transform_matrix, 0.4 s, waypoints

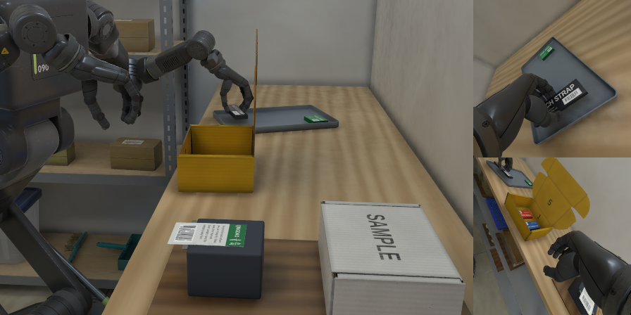R 413 -229 1023, 10 14 -99, 55 82 17, 25, tips 15 27 125, 21 67 125, 4 67 125, -13 67 121, -27 69 109. L 334 510 872, 0 0 -100, -82 -57 0, 36, tips 16 -20 124, 21 -71 126, 4 -70 125, -13 -69 122, -28 -90 109. Base. Camera 1046 -1102 1302, -38 87 -32, 91 40 1
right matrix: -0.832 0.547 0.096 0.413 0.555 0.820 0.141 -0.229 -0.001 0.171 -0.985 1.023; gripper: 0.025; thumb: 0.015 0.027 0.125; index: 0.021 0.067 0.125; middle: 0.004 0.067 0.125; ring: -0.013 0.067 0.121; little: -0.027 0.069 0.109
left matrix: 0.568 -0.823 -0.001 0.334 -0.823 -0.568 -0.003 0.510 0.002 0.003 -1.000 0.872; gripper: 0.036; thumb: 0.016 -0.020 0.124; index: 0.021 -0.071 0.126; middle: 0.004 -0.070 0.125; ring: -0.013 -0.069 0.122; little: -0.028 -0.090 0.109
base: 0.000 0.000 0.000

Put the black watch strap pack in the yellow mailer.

right matrix: -0.836 0.541 0.095 0.414 0.549 0.823 0.144 -0.229 0.000 0.172 -0.985 1.022; thumb: 0.015 0.026 0.124; index: 0.021 0.067 0.126; middle: 0.004 0.066 0.126; ring: -0.013 0.068 0.122
left matrix: 0.110 -0.993 -0.048 0.344 -0.993 -0.108 -0.050 0.437 0.045 0.053 -0.998 0.942; gripper: 0.021; thumb: 0.016 -0.032 0.122; index: 0.021 -0.066 0.125; middle: 0.004 -0.068 0.125; ring: -0.013 -0.067 0.121; little: -0.028 -0.091 0.109
